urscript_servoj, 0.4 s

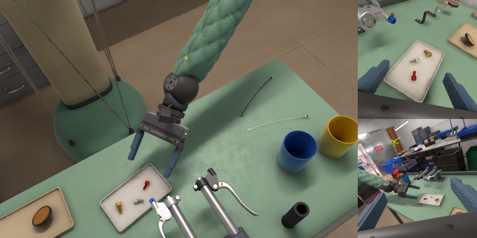R joints -24 26 19 139 -92 45 -35, 520 -294 326, 72 69 -7, 68 -72 -18, 110. L joints 75 42 -118 103 -38 -11 -69, 739 53 78, 45 -74 -50, -86 -52 0, 94. Torso joints 848. Camera 1054 4 777, -48 22 -85, 51 86 -6
servoj([-0.4172, 0.4624, 0.3238, 2.4259, -1.6083, 0.7895, -0.6166]) # right
rq_move(0) # right
servoj([1.3149, 0.7381, -2.0672, 1.8038, -0.6617, -0.1895, -1.2018]) # left
rq_move(37) # left
set_torso([0.848])

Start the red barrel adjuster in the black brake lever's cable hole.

servoj([-0.4188, 0.4618, 0.3250, 2.4269, -1.6068, 0.7894, -0.6183]) # right
servoj([1.2408, 0.6942, -2.0340, 1.7413, -0.6810, -0.2284, -1.1999]) # left
rq_move(196) # left
